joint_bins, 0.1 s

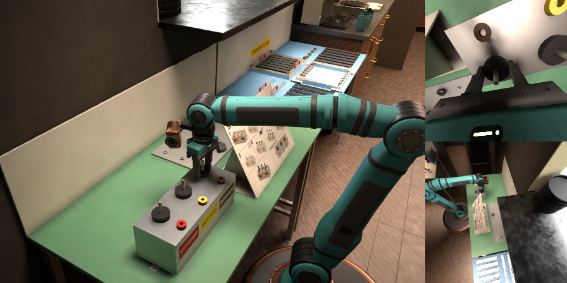R joints -13 -18 118 0 80 18, 457 92 946, 0 0 -100, 8 100 0, 51. Base. Camera -27 892 1666, 41 -73 -54, -86 -51 3

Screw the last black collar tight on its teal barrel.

128 128 128 128 128 171 97 128 128 128
